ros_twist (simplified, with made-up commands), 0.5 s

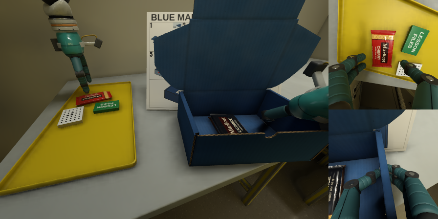R 488 -243 847, 65 0 -76, 6 -100 6, 4, tips 0 -13 144, 12 8 145, -12 8 146. L 562 323 889, 0 0 -100, -81 -58 0, 78, tips 0 48 145, 12 -47 146, -12 -47 146. Base. Head 7 33. Camera 196 11 1046, 83 10 -55, 12 -99 0

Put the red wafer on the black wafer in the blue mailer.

right_twist: {linear: {x: 0.000, y: 0.000, z: 0.000}, angular: {x: 0.00, y: 0.00, z: 0.00}}
right_gripper: {position: 0.000}
right_thumb: {thumb_x: 0.000, thumb_y: 0.000, thumb_z: 0.000}
right_index: {index_x: 0.000, index_y: 0.000, index_z: 0.000}
right_middle: {middle_x: 0.000, middle_y: 0.000, middle_z: 0.000}
left_twist: {linear: {x: -0.001, y: 0.011, z: -0.090}, angular: {x: 0.00, y: 0.00, z: 0.00}}
left_gripper: {position: 0.078}
left_thumb: {thumb_x: 0.000, thumb_y: 0.000, thumb_z: 0.000}
left_index: {index_x: 0.000, index_y: 0.000, index_z: 0.000}
left_middle: {middle_x: 0.000, middle_y: 0.000, middle_z: 0.000}
cmd_vel: {linear: {x: 0.000, y: 0.000}, angular: {z: 0.000}}
head: {pan: 0.00, tilt: 0.00}
